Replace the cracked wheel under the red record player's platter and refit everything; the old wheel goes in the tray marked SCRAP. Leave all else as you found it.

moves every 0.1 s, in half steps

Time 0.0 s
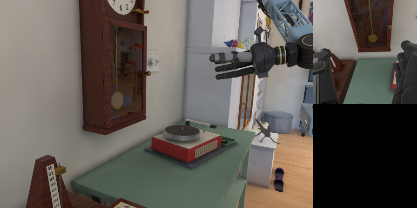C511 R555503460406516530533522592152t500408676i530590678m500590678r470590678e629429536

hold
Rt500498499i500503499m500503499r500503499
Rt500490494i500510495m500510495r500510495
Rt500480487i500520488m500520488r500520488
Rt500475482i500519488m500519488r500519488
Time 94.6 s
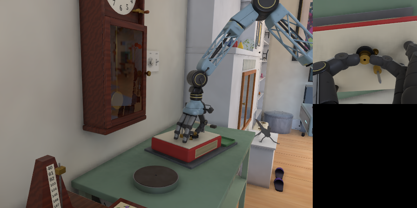C511 R550591536500600500416500446018t500478657i530595676m500519659r470595676e625435547

R503502501502568499500t500502499m500494498
R504502503500534500500t500499500m500499500
R504502503500510500500m500500501
Rt500499500m500501500
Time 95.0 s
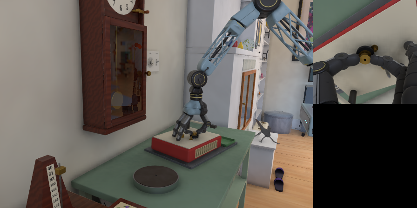C511 R550591536500600500403500475020t500477657i530595676m500521660r470595676e624435542

R503502501500484500500t500499500
R503502501500454500500t500498500m500500499
R501500502500426500500t500496500m500502499
R499500498498406501500t500497500m500502499
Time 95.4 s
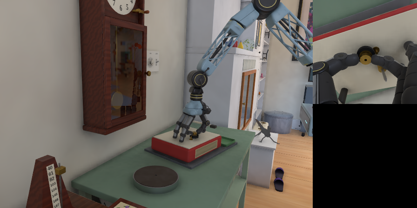C511 R550591536500600500414500449024t500475657i530595676m500523660r470595676e625435546

R500500500498396501500
R500500500498394501500
R500500500500394500500i500505497m500501500r500505497
R500498500498396501500i500514492m500501501r500514493
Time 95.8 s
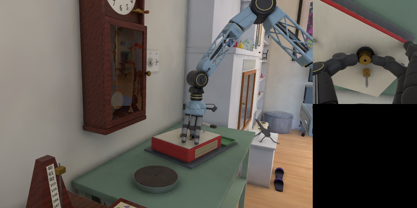C511 R550591536500600500473500404027t500474657i530596676m500524659r470595676e626438557

R500500500498398501500t500499501i500519489r500520488
R500500500498398501500i500520488r500517490
R499500498500400500500t500501501i500518487m500499500r500518487
R500500500500406500500t500505501i500511491m500496500
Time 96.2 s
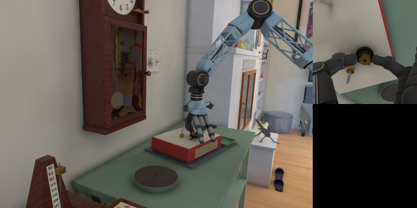C511 R550591536500600500544500410029t500473657i530619662m500525660r470617663e627443568

R500500500498418501500m500495500
R500500500498446501500t500505500m500495500
R500500500500478500500t500499500m500499500
R499500498t500500499i500498502m500496498r500499501
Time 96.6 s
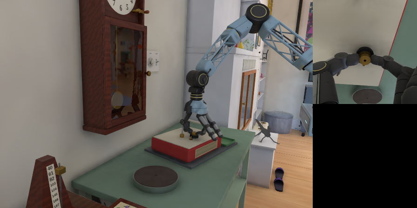C511 R550591536500600500577500436022t500477658i530624657m500521661r470624657e628446575

R499500498500504500500t500503497i500493506m500493496r500495505
R500500500500526500500t500505497m500491495r500492506
R500500500500556500500i500492506m500492496r500492507
R500498500500582500500t500505498i500492506m500491496r500492506
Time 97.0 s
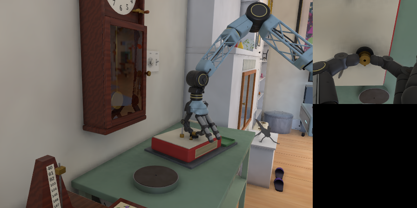C511 R550591536500600500563500422020t500477657i530617663m500520659r470617663e628445572

R500498500500596500500i500492506r500492506
R500498500502600499500i500492505m500491497r500492506
R501498502502602499500t500505498i500492505r500492505
R501498502502602499500i500492505r500494504
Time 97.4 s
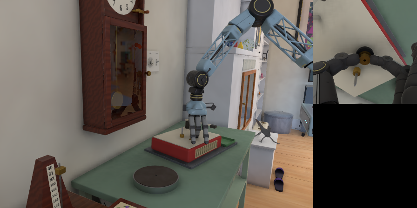C511 R550591536500600500498500400019t500477657i530607670m500520660r470609670e627440561

R501500502500604500500i500492505m500491496r500497501
R501500502502606499500i500492504r500497502
R501500502502608499500
R501500502502604499500r500495502
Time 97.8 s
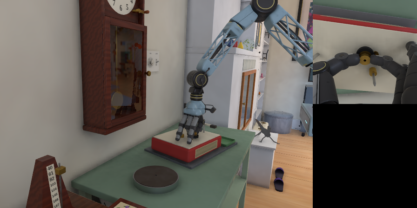C511 R550591536500600500429500429019t500478657i530598675m500520660r470604672e625436550

R501500502500592500500i500496501r500498501
R501500502500574500500t500503499i500498501m500494498r500501499
R502500504500540500500t500501500i500501500m500498500r500503499
Rt500499500m500501500
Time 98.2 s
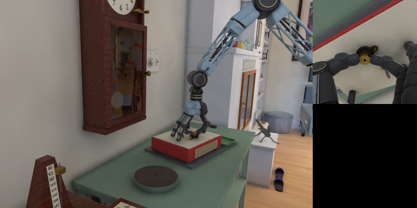C511 R550591536500600500403500474020t500477658i530596676m500520660r470603673e624435543

R501500502500500500500
Rt500499500
Rt500498500m500500499
R503500501t500496500m500503500
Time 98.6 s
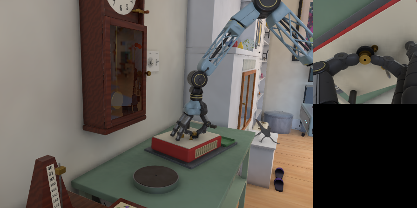C511 R550591536500600500403500474022t500476658i530598675m500522660r470604673e624435543

hold
Rt500498500m500503500
R500500500500484500500m500501500
R500500500500454500500i500510494r500508495
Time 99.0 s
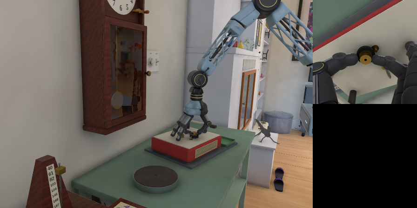C511 R550591536500600500404500471028t500473657i530598675m500525660r470604673e625435544

R500500500500424500500i500516490r500514490
R500500500500404500500i500520487
R500500500497396499500i500517488
R500500500497394499500i500511491r500506495e506516551
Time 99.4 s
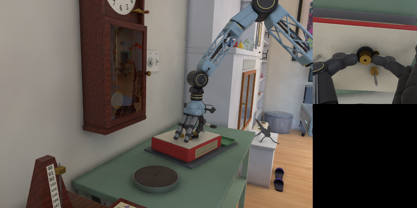C511 R550591536500600500440500420029t500473657i530617663m500525660r470614666e625437553

R500500500498394501500i500507495
R499498498498396501500i500504497
R500500500500398500500r500505496
R499500503500398500500
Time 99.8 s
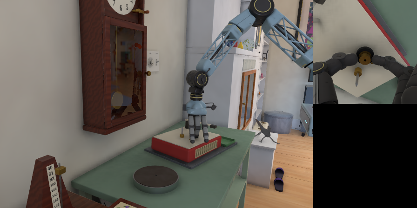C511 R550591536500600500511500401029t500473657i530625657m500525660r470615665e627441563

R499500498498400501500t500501500m500499500r500510492
R500500500498408501500t500505500m500495500
R500500500498420501500
R499500498500450500500m500495500
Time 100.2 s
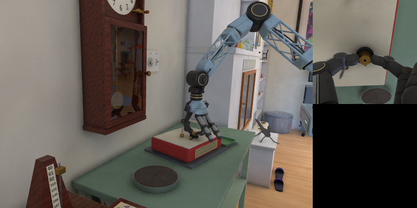C511 R550591536500600500570500429023t500476657i530625657m500522660r470624658e628446573

R499500498500480500500t500498500m500499499
Rt500500499i500499501m500496498r500498501
R500500500500504500500t500503498i500495504m500492496r500494505
R501500502500530500500t500505498i500491507m500491496r500493506
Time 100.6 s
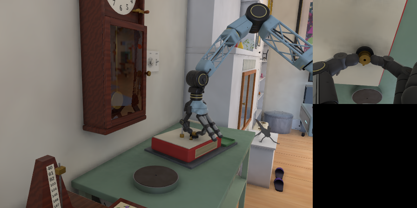C511 R550591536500600500576500435022t500476657i530623659m500521660r470622659e628446574

R501500502500560500500i500492507r500492506
R501498502500584500500t500505498i500492506m500491496r500492506
R500498500500596500500i500492506m500491496r500492506
R500500500502602499500t500505498i500492505r500492505
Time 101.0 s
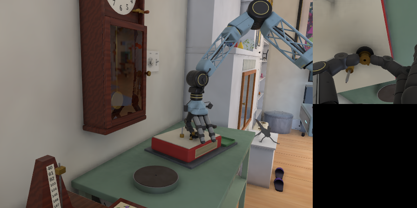C511 R550591536499600500532500405020t500477657i530613667m500520660r470613666e627442567

R501500502502602499500i500492505r500492505
R501500502502602499500i500492505r500492505
R501500502500604500500i500492504r500492505
R501500502500606500500i500494503r500492504
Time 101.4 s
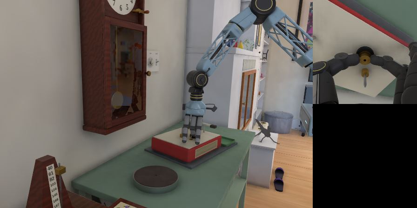C511 R550591536500600500460500408020t500477657i530603673m500520660r470603672e626438555

R503500501502606499500
R503500501502602499500i500495502m500490496r500496502
R501500502502592499500r500496502
R501500502500572500500t500503499i500498501m500494498r500498501
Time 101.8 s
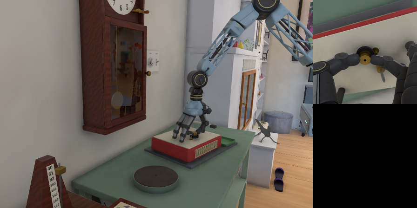C511 R550591536500600500409500458020t500477657i530597675m500521660r470597676e625435545

R502500499500538500500t500501500i500503499m500499500r500501499
Rt500499500m500501500
hold
R500500500500488500500t500499500
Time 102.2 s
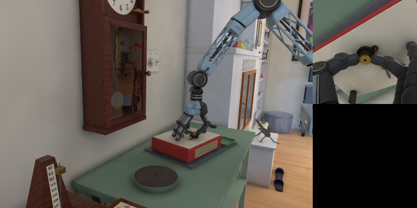C511 R550591536500600500403500474023t500476657i530600674m500522660r470597675e624435543

R500500500500460500500t500498500m500501500
R500500500500428500500t500497500m500502500
R500500500500406500500t500497500
R500500500498398501500t500498500i500505497r500505498
